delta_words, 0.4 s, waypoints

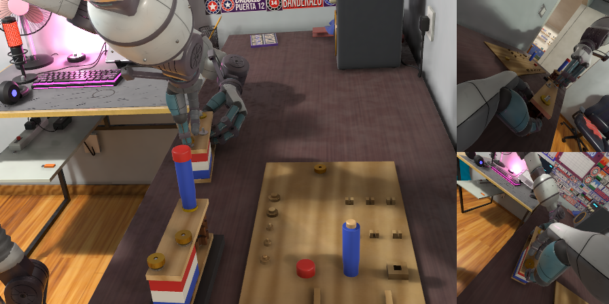R -140 514 1103, 0 100 0, 7 0 100, 34, tips 21 31 154, 33 85 154, 9 85 155. L -114 591 1266, -68 38 -63, -68 -1 73, 39, tips 22 -27 153, 30 -85 155, 6 -89 154. Base. Camera 634, -4 46 89, 100 10 0

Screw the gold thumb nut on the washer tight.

R up 1 tipaway 1 ccw 24 close 1t500500500i500500500m500500500 L right 0 tipaway 0 close 14t500488498i500506499m500506498 B500500500
